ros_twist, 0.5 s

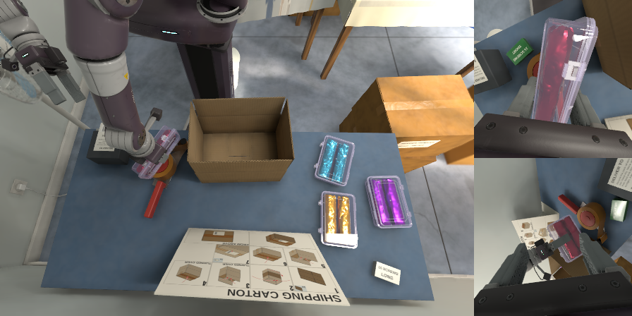R 378 -146 324, 54 60 -59, -54 -29 -79, 81. L 422 71 180, -16 -14 -98, 26 95 -18, 51. Base. Camera 586 396 825, -32 -12 -94, -29 96 -2

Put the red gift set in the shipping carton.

right_twist: {linear: {x: 0.001, y: 0.001, z: 0.000}, angular: {x: 0.00, y: 0.00, z: 0.00}}
right_gripper: {position: 0.081}
left_twist: {linear: {x: 0.001, y: 0.001, z: 0.000}, angular: {x: 0.00, y: 0.00, z: 0.00}}
left_gripper: {position: 0.044}
cmd_vel: {linear: {x: 0.001, y: 0.001}, angular: {z: -0.003}}
